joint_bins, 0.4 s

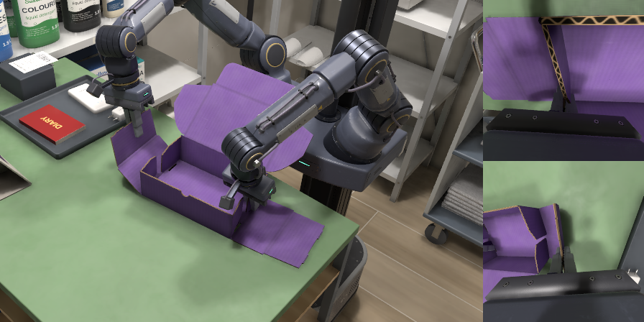R joints 15 41 32 65 -29 82 9, 569 -202 108, -1 21 -98, 12 -97 -21, 3. L joints -18 49 -10 72 -5 82 19, 496 106 19, -35 -5 -94, 8 -100 3, 3. Torso joints 462. Base. Camera 1268 600 881, -64 -45 -63, -62 78 8

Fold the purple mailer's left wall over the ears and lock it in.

77 129 109 129 91 143 167 0 128 128 128 128 128 128 128 3 128 128 128 128
